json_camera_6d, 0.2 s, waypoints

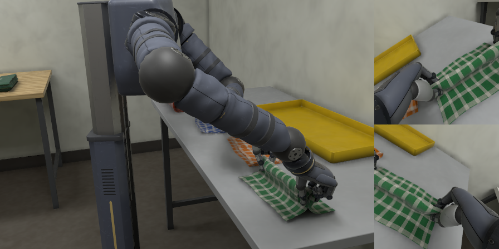R 295 182 962, -2 86 51, 93 -18 34, 0, tips 15 37 125, 25 49 125, 7 51 126, -10 40 66, -22 39 59. L 230 121 1151, 10 99 11, -98 12 -16, 0, tips 15 -38 126, 25 -50 125, 7 -52 126, -10 -41 66, -22 -39 60. Base. Camera 530, -4 -95 -32
{"right": {"position": [0.295, 0.182, 0.962], "rotation": [-0.379, -0.479, 0.792, 0.925, -0.176, 0.336], "gripper": 0.000, "thumb": [0.015, 0.037, 0.125], "index": [0.025, 0.049, 0.125], "middle": [0.007, 0.051, 0.126], "ring": [-0.010, 0.040, 0.066], "little": [-0.022, 0.039, 0.059]}, "left": {"position": [0.230, 0.121, 1.151], "rotation": [0.168, 0.094, -0.981, -0.980, 0.119, -0.157], "gripper": 0.000, "thumb": [0.015, -0.038, 0.126], "index": [0.025, -0.050, 0.125], "middle": [0.007, -0.052, 0.126], "ring": [-0.010, -0.041, 0.066], "little": [-0.022, -0.039, 0.060]}, "base": [0.000, 0.000, 0.000]}

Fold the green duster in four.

{"right": {"position": [0.295, 0.171, 0.958], "rotation": [-0.371, -0.481, 0.795, 0.929, -0.174, 0.328], "gripper": 0.000, "thumb": [0.021, 0.082, 0.100], "index": [0.016, 0.028, 0.115], "middle": [0.004, 0.030, 0.113], "ring": [-0.010, 0.040, 0.061], "little": [-0.020, 0.040, 0.055]}, "left": {"position": [0.230, 0.110, 1.148], "rotation": [0.162, 0.094, -0.982, -0.981, 0.118, -0.151], "gripper": 0.000, "thumb": [0.021, -0.083, 0.100], "index": [0.017, -0.030, 0.115], "middle": [0.004, -0.031, 0.112], "ring": [-0.010, -0.041, 0.061], "little": [-0.020, -0.039, 0.055]}, "base": [0.000, 0.000, 0.000]}
